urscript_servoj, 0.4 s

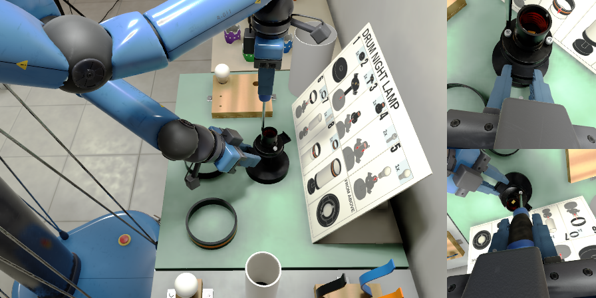R joints -33 46 53 1 -99 -140, 584 118 1059, -2 1 -100, 12 99 1, 30. L joints -34 10 67 -46 -63 81, 550 69 881, 61 36 -71, 51 -86 0, 28. Torso joints 832. Base. Camera 525 -444 1554, -4 62 -78, 100 1 -5
servoj([-0.5779, 0.8045, 0.9172, 0.0220, -1.7315, -2.4444]) # right
rq_move(174) # right
servoj([-0.5967, 0.1815, 1.1651, -0.8018, -1.1023, 1.4129]) # left
rq_move(180) # left
set_torso([0.832])
set_base([0.000, 0.000, 0.0000])

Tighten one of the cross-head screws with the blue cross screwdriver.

servoj([-0.5776, 0.8009, 0.8912, 0.0222, -1.7020, -2.4284]) # right
rq_move(200) # right
servoj([-0.5959, 0.1824, 1.1632, -0.8014, -1.1012, 1.4148]) # left
rq_move(255) # left
set_base([0.000, 0.000, 0.0002])
